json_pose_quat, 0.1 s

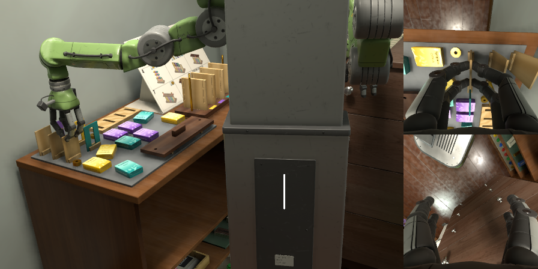R 368 -194 149, 0 0 -100, 87 50 0, 126, tips 18 -74 147, 18 74 147, -18 74 147, -18 -74 147. L 72 656 92, 0 0 -100, 36 93 0, 0, tips 18 7 146, 18 -7 146, -18 -7 146, -18 7 146. Base. Camera -1168 -39 672, 89 20 -41, 19 -98 -7
{"right": {"position": [0.368, -0.194, 0.149], "rotation": [0.002, -0.500, -0.866, 0.001], "gripper": 0.126, "thumb": [0.018, -0.074, 0.147], "index": [0.018, 0.074, 0.147], "middle": [-0.018, 0.074, 0.147], "ring": [-0.018, -0.074, 0.147]}, "left": {"position": [0.072, 0.656, 0.092], "rotation": [0.000, 0.182, 0.983, 0.002], "gripper": 0.000, "thumb": [0.018, 0.007, 0.146], "index": [0.018, -0.007, 0.146], "middle": [-0.018, -0.007, 0.146], "ring": [-0.018, 0.007, 0.146]}, "base": [0.000, 0.000, 0.000]}

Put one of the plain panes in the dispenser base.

{"left": {"position": [0.075, 0.652, 0.111], "rotation": [0.000, 0.189, 0.982, 0.002], "thumb": [0.018, -0.012, 0.136], "index": [0.018, 0.019, 0.130], "middle": [-0.018, 0.020, 0.130], "ring": [-0.018, -0.020, 0.130]}}
